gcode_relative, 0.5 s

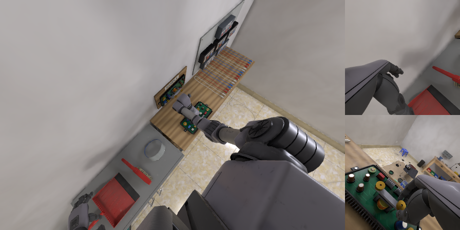R 298 -418 898, 0 0 -100, -99 -16 0, 19, tips 11 28 124, 22 62 126, 5 61 126, -12 43 56, -28 40 50. L 345 373 1115, 6 7 -100, -98 17 -4, 96, tips 15 12 123, 26 -105 124, 5 -106 125, -16 -106 122, -40 -102 103. Base. Camera 197 -42 1805, 24 -27 -93, -75 -66 0

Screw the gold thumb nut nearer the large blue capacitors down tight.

T1 G91 G1 X1.7 Y0.3 Z-0.3 A0.2 B-0.1 C55.8 S31.6
T1 M100 (thumb) 1.9 -7.1 0.2
T1 M100 (index) 1.2 7.9 -0.4
T1 M100 (middle) 0.0 10.5 0.4
T1 M100 (ring) -0.1 -2.1 4.0
T1 M100 (little) -0.3 -1.6 3.6
